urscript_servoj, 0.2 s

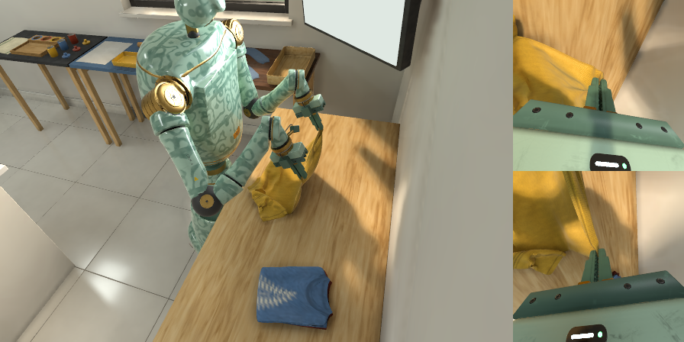R joints 41 34 -48 126 74 -125 13, 451 -153 200, 47 4 -88, 88 -1 47, 4. L joints 18 -8 -19 123 47 -143 160, 450 118 199, 47 -5 -88, 88 3 46, 3. Torso joints 383. Base. Camera 634 -915 1015, -30 64 -71, 94 34 -9
servoj([0.7135, 0.5908, -0.8454, 2.1921, 1.2886, -2.1885, 0.2295]) # right
rq_move(247) # right
servoj([0.3130, -0.1319, -0.3236, 2.1519, 0.8116, -2.4904, 2.8005]) # left
rq_move(249) # left
set_torso([0.383])
set_base([0.000, 0.000, 0.0000])

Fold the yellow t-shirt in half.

servoj([0.7280, 0.6004, -0.8677, 2.1705, 1.2869, -2.1544, 0.2195]) # right
rq_move(249) # right
servoj([0.3127, -0.1259, -0.3213, 2.1302, 0.8066, -2.4688, 2.7908]) # left
rq_move(251) # left
set_torso([0.407])
set_base([0.000, 0.000, -0.0001])
